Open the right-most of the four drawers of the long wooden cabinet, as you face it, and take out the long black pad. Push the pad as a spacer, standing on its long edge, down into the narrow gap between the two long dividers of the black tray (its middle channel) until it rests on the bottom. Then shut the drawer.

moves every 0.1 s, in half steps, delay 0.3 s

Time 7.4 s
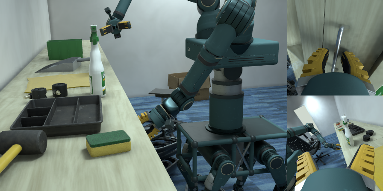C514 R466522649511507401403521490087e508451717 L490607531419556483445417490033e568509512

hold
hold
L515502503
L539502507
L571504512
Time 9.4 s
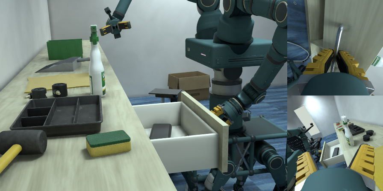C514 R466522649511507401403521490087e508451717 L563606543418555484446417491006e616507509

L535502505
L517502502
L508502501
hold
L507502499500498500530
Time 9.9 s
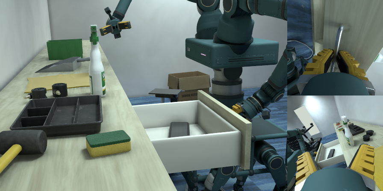C514 R466522649511507401403521490087e508451717 L576606546418555484445417491006e624507511

hold
hold
hold
hold
R506502495504500499500 L511492504
R520504486512498496500 L529480507
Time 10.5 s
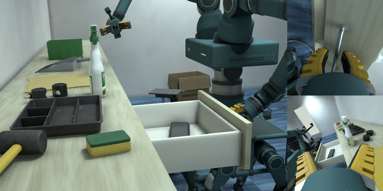C514 R466522649511507401403521490087e508451717 L577607546418555483446417490037e625507512

R539506476519496492500 L533458502498504501500
R552510466528494490500 L518434490497512503500
R557514459534494488500 L500418482494518502500e487404497
R558516458534494488500 L482414478493524503500
R560518454534492488500 L465412479493528503500
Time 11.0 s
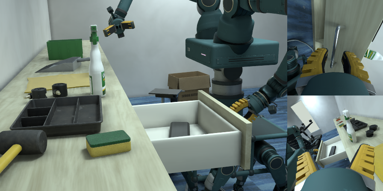C514 R473523644515520403404527491087e510445713 L583597546418555485446416493037e626497512

R556520452537492488500 L452418479493526503500
R555522450535490489500 L444422479491526502500
R557522446535490489500 L440424480488526502500
R557526443535490489500 L435426483488526502500
R553530441536490491500 L435430486489524499500
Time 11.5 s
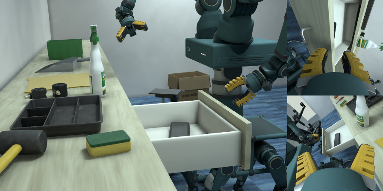C514 R489528632525547416408540496087e515435701 L573575540415553501448416512037e614469513

R552532437535488492500 L437430489487526497500
R552534434535488492500 L442432495487526497500
R550538431535488495500 L456444500489522496500
R547542428535488495500 L471460503492516496500
R547548421536486497500 L486476501496510498500
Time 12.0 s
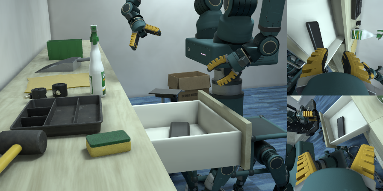C514 R504537615538569438413549501087e516432679 L556555537418555516452419534037e600444523

R542552419533486499500 L496492501497504500500
R542554415531486500500
R537558416531488503500
R533562417528488506500
R530564416525488508500
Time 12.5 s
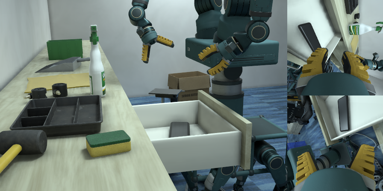C514 R516550593546583468413550505087e522439646 L552549537421558520454422542037e598437529

R526566417522490511500
R521568418520492515500
R518572421517492517500
R515576423513494523500
R513576430510496528500
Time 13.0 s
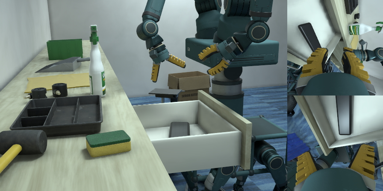C514 R524568571540591494409541507087e536458617 L552549537421557520454422542037e598437529

R511578434507500533500
R507572448501504536500
R505564462495508535500
R505560475494508531500
R507554487495506519500
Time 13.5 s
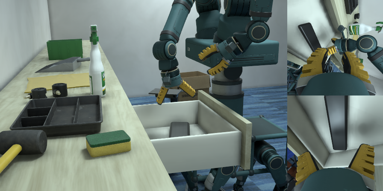C514 R527589552515599504401515508087e554481601 L552549537421557520454422542037e598437529

R505538496496502508500
R502518499
hold
hold
R498504501 L500500500500500500525
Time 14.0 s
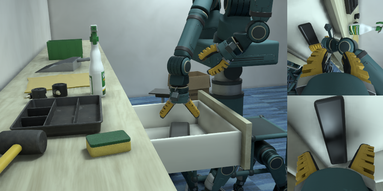C514 R529601549500600500401500512087e562491597 L552549537421557520454422542037e598437529

R498520501
R500540500
R501552502
R498554501
R498550501
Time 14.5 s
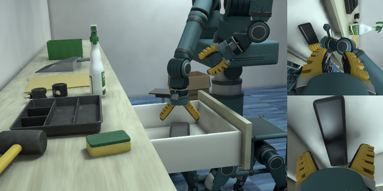C514 R529605549500600500401500512087e561495597 L552549537421557520454422542037e598437529

R500542500
R502524499
R500508500
hold
hold
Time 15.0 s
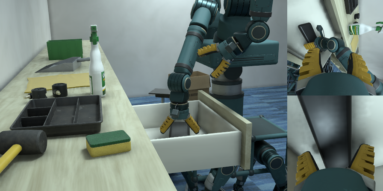C514 R529617549500600500401500512087e560506598 L552549537421557520454422542064e598437529

R500500500500500500460
R500500500500500500460
R500500500500500500460
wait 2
R500500500500500500460
R500496500500502500490
R493472501497504497490
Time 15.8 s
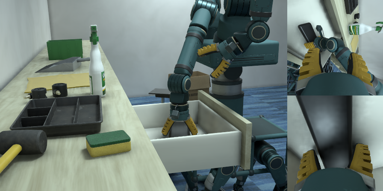C514 R529617549500600500401500512075e560506598 L552549537421557520454422542064e598437529

R486448499495506491490
R481434492490512482500
R481432487488518476500
R478428479486520473500
R477426475484520471500
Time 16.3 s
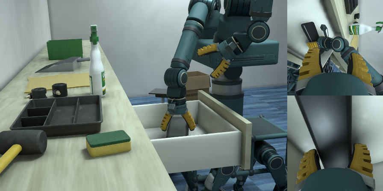C514 R527608548507600496402507517074e555497599 L552549537420557520454422542064e598437529

R476424471484520471500
R478426466486520473500
R480424462486522473500
R481422461486522473500
R482422465486520473500
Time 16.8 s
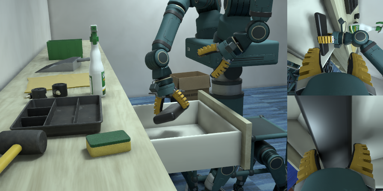C514 R521588541529593479412535532074e540486605 L552549537421557520454422542064e598437529

R488428469487520474500
R492440478488518479500
R500458487490512485500
R501478494495506491500
hold
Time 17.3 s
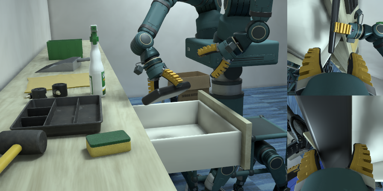C514 R517568533544581461430558542074e532481611 L552549537421557520454422542064e598437529

hold
L481512505
L462526510
L449536513e482542468
L445540514
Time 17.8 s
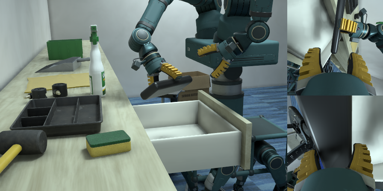C514 R517566532546578458434562542074e531480612 L550550538420557520454422542064e597438528

L443540515
L446538516
L453532512
L466524509
R500498500 L484512505
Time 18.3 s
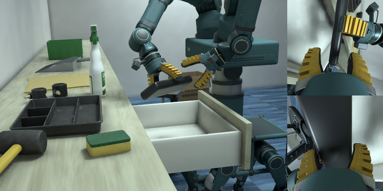C514 R517566532546578458434562542074e531480612 L536561541420557520454422542064e590451519

L494504502
hold
hold
L500500500502500499460
L500500500502500499460
L500498500500500500460
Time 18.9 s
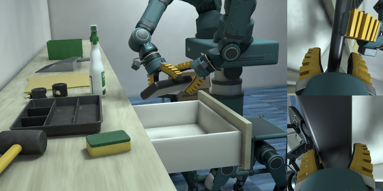C514 R517566532546578459434562542074e531480612 L531564543421557520454422542064e586455517

hold
L500500500
hold
hold
L500500500500500500460
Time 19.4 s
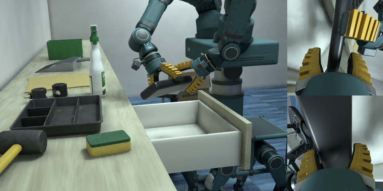C514 R517566532546578459434562542074e531480612 L531564543421558520454422541064e586454518

L500500500500500500464
hold
hold
hold
hold
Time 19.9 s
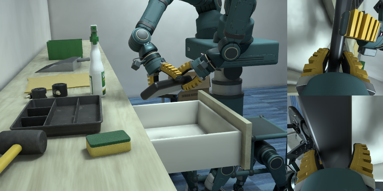C514 R517566532546578458434562542074e531480612 L531564543421558520454422541029e586454518

hold
hold
hold
R501500502500502500510
hold
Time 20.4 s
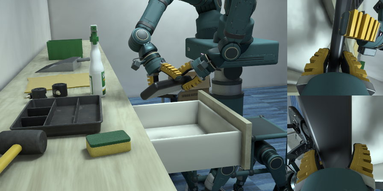C514 R517566532546578458433562542074e531480612 L531564543421558520454422541027e586454518

hold
hold
R495490504
R484472513
R472454526 L491492492500498500500
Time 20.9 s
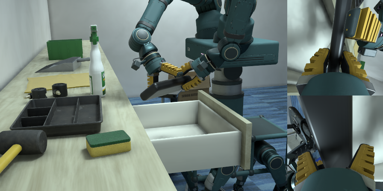C514 R517566532546578458434562543087e531479612 L531564543421558520453422541027e586454518

R462438536 L473480476500492497500
R458430540 L448472462499486493500
R458430537 L426468457500484490500
R466440531 L413466457500484487500
R476458522 L412468458500484487500
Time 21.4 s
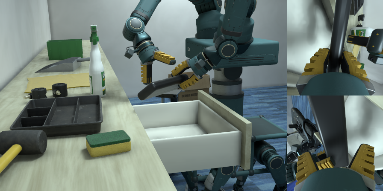C514 R509552539545578458434561543087e528468618 L525561538422560516449423538027e584450520

R486474514 L406470460498482488500
L407474465497482487500
R498498501 L405476466499484486500
L405478466499484486500
R504502499 L401478467497482484500
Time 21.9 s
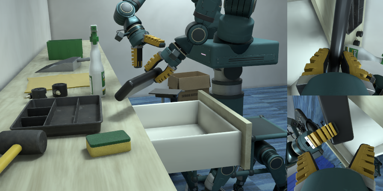C514 R503542544546578458434562543087e526461622 L500553527428570504434430528027e573443527

L392476469498480476500
L399482468495482478500
L401484470496480480500
L402486471495478478500
L406488473494478477500e418538538
